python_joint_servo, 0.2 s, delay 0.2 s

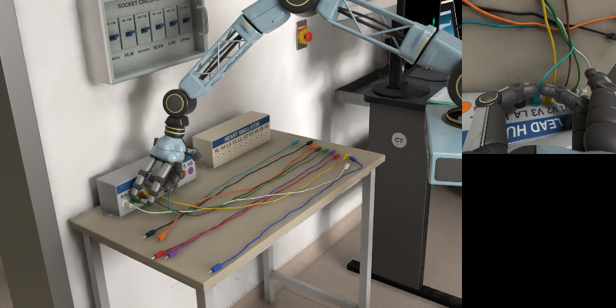R joints 12 61 18 77 -3 33 -74, 918 43 37, 20 22 -95, 27 92 27, 1, tips 0 -14 158, 30 96 176, 0 10 160, -30 101 174. Torso joints 568. Base. Camera 258 1490 799, 27 -88 -38, -96 -27 -6
arm.servo_j([0.210, 1.066, 0.315, 1.335, -0.061, 0.573, -1.297])
arm.gripper.move(0.001)
arm.move_thumb(0.000, -0.014, 0.158)
arm.move_index(0.030, 0.096, 0.176)
arm.move_middle(0.000, 0.010, 0.160)
arm.move_ring(-0.030, 0.101, 0.174)
torso.move(0.568)
base.move(0.000, 0.000, 0.000)

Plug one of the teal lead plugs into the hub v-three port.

arm.servo_j([0.211, 1.081, 0.317, 1.292, -0.062, 0.602, -1.303])
arm.gripper.move(0.000)
arm.move_thumb(0.000, -0.006, 0.153)
arm.move_index(0.030, 0.095, 0.176)
arm.move_middle(0.000, -0.003, 0.153)
arm.move_ring(-0.030, 0.095, 0.176)
